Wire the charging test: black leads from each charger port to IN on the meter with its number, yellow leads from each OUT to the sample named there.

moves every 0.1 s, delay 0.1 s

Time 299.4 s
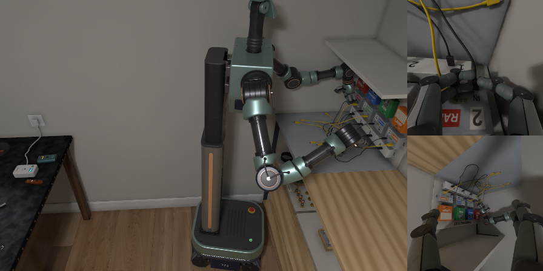C536 R651700517540558571413500549126t500425646i512574647m488574647e560705462 L721745666533594509487495599004t500512628i512492630m488490630e622699656

L499499501500502502500
L500498501500504504500
L500498502500505505500
L501497502501505506500t500485490i500513492m500514492
L501497502501505506500t500483488i500514491m500515491
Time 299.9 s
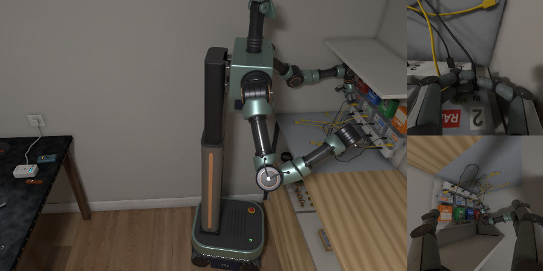C536 R651700517540558571413500549126t500425646i512574647m488574647e560705462 L720745667527596507493494600004t500512628i512492630m488490630e626696655

L501497501501504505500t500481487i500516490m500517490
L501497502500503503500
hold
hold
hold
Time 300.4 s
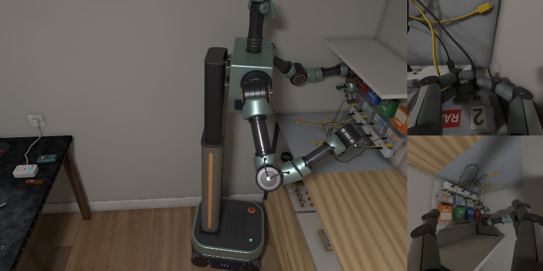C536 R651700517540558571413500549126t500425646i512574647m488574647e560705462 L720744667522597506498494600003t500511628i512492630m488490630e628692655

L503498501
hold
L505498502
hold
L505498502
hold
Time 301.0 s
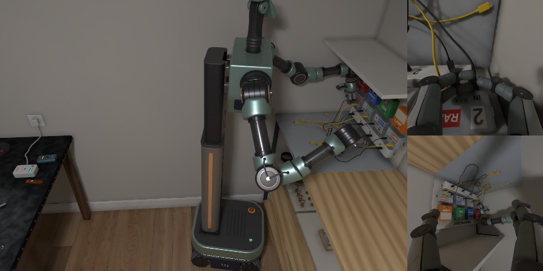C536 R651700517540557571413500549126t500425646i512574647m488574647e560705462 L720744667522597506498494600003t500511628i512492630m488490630e629691654

hold
L506498502
L507498502499500500500
L508498502
L508498502499500499500
hold
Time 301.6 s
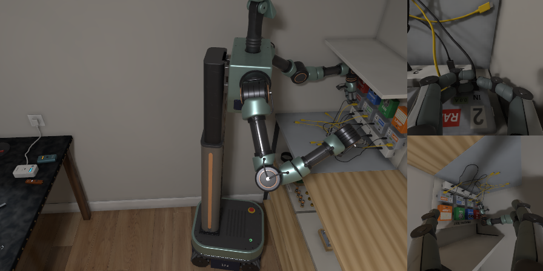C536 R651700517540557571413500549126t500425646i512574647m488574647e560705463 L721744667521598506498495600003t500511628i512492630m488490630e630690654

hold
hold
L508498503499502499500
L509498503
L509498503500502499500
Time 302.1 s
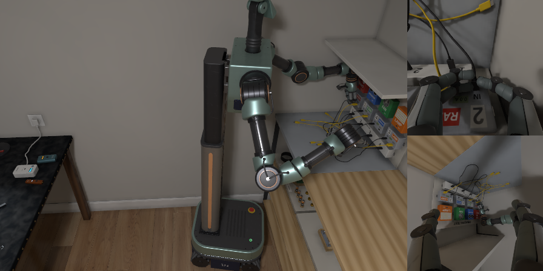C536 R651700517540557571413500549126t500425646i512574647m488574647e560705463 L721744667522598505499495600003t500511628i512492630m488490630e631689654

hold
hold
L504498503
L500498503
L499498502501499500500t500487492i500511494m500511493
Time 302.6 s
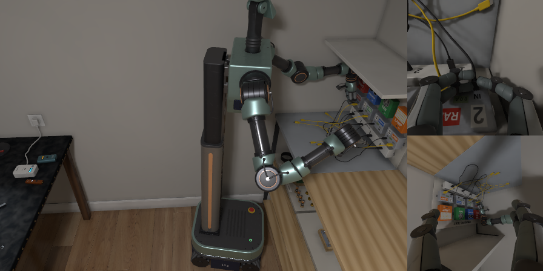C536 R651700517540558571413500549126t500425646i512574647m488574647e560705463 L721744667522597505500495600003t500511628i512492630m488490630e630691654

L499497501502498500500t500497498i500500498m500501498
L498494501t500505501i500493500m500494500
L495491500t500504501m500496500
L486488498t500506501i500492501m500494500
L476487496500497500500t500506500i500496501m500496500
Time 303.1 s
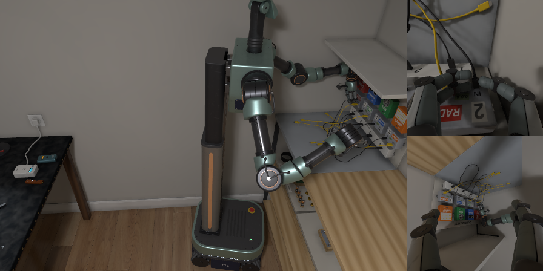C536 R652700517540558571413500549126t500425646i512574647m488574647e560705462 L719741666522597507498493600013t500516629i512485630m488485630e627694655

L471489494500486501500t500505500m500498500
L471492494499473501500t500502500
L473497494498464501500t500499500
L476502496498460502500t500498500
L479505498497458502500
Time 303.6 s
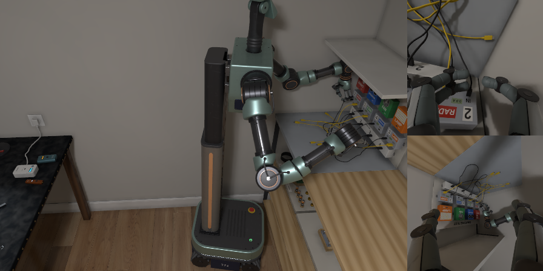C536 R651700517540558571413500549126t500425646i512574647m488574647e560705462 L705739664515598515453494588019t500519629i512483631m488483630e619702656

L481508500497458501500
L482510501497457501500
L484510501497458500500
L486513502496458499500
L489517502497459499500
